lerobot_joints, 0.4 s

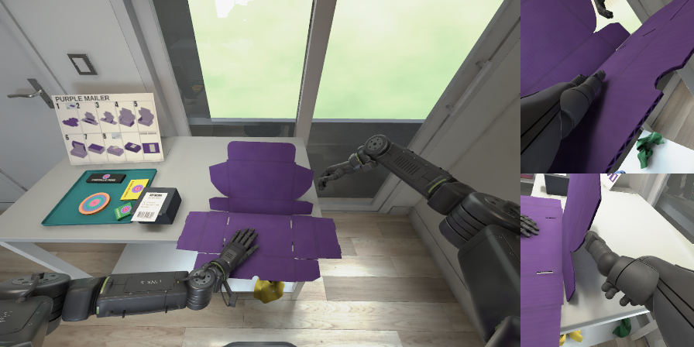R joints 67 41 -74 54 114 -72 -40, 572 -241 894, -39 19 -90, 61 78 -10, 0, tips 76 64 56, 18 67 105, 8 63 107, -14 65 101, -24 69 92. L joints 36 44 -95 112 -31 -45 92, 397 51 760, 31 -23 -92, -81 45 -38, 24, tips 47 -87 62, 23 -120 80, 4 -129 86, -15 -122 82, -34 -103 71. Torso joints 743. Base. Head 0 45. Camera 131 -1 1416, 71 0 -71, 0 -100 0
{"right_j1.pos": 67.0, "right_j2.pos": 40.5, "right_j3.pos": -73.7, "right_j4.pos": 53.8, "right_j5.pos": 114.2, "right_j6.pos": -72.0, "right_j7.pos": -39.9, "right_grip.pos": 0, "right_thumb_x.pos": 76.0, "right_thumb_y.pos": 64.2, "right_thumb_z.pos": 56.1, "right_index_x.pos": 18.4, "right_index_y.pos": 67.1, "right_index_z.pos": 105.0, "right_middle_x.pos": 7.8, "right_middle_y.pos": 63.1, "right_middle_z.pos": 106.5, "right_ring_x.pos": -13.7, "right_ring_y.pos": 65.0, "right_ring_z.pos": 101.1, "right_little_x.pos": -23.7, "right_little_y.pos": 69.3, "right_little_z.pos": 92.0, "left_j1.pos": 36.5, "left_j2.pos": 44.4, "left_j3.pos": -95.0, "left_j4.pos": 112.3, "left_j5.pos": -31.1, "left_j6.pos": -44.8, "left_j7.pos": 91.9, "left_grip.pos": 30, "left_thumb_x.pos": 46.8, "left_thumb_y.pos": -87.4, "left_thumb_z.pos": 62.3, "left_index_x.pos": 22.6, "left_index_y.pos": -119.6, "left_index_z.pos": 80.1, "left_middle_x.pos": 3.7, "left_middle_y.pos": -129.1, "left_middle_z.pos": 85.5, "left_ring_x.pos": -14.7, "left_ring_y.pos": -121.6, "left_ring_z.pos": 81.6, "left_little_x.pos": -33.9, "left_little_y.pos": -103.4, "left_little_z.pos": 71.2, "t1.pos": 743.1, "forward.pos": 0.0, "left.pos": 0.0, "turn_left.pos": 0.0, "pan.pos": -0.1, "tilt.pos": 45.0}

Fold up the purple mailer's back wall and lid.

{"right_j1.pos": 63.0, "right_j2.pos": 54.8, "right_j3.pos": -73.0, "right_j4.pos": 79.3, "right_j5.pos": 111.6, "right_j6.pos": -64.6, "right_j7.pos": -33.3, "right_grip.pos": 32, "right_thumb_x.pos": 44.5, "right_thumb_y.pos": 22.9, "right_thumb_z.pos": 100.3, "right_index_x.pos": 17.3, "right_index_y.pos": 65.3, "right_index_z.pos": 105.3, "right_middle_x.pos": 3.6, "right_middle_y.pos": 65.7, "right_middle_z.pos": 105.5, "right_ring_x.pos": -10.4, "right_ring_y.pos": 65.4, "right_ring_z.pos": 102.4, "right_little_x.pos": -23.7, "right_little_y.pos": 68.3, "right_little_z.pos": 92.0, "left_j1.pos": 40.2, "left_j2.pos": 47.8, "left_j3.pos": -97.4, "left_j4.pos": 118.3, "left_j5.pos": -23.3, "left_j6.pos": -45.0, "left_j7.pos": 87.2, "left_grip.pos": 8, "left_thumb_x.pos": 46.7, "left_thumb_y.pos": -87.4, "left_thumb_z.pos": 62.3, "left_index_x.pos": 22.6, "left_index_y.pos": -119.6, "left_index_z.pos": 82.1, "left_middle_x.pos": 0.5, "left_middle_y.pos": -114.5, "left_middle_z.pos": 98.7, "left_ring_x.pos": -15.7, "left_ring_y.pos": -108.7, "left_ring_z.pos": 93.4, "left_little_x.pos": -34.0, "left_little_y.pos": -103.2, "left_little_z.pos": 71.3, "t1.pos": 742.7, "forward.pos": 0.0, "left.pos": 0.0, "turn_left.pos": 0.0, "pan.pos": -0.1, "tilt.pos": 44.9}
